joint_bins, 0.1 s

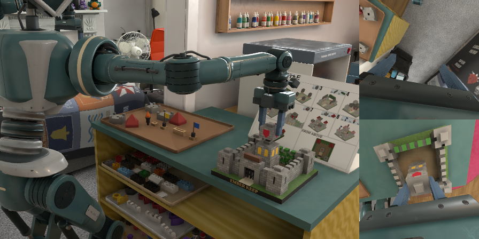R joints 77 111 -76 74 -86 93 -15, 193 -719 954, 0 0 -100, -36 -93 0, 46. L joints 127 42 -110 87 -63 98 -137, 478 233 1102, 0 0 -100, 0 100 0, 110. Torso joints 344. Base. Camera -820 -830 1322, 88 35 -33, 38 -93 2

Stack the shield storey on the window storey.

130 128 127 129 126 129 129 92 128 128 128 128 128 128 128 255 127 128 128 128
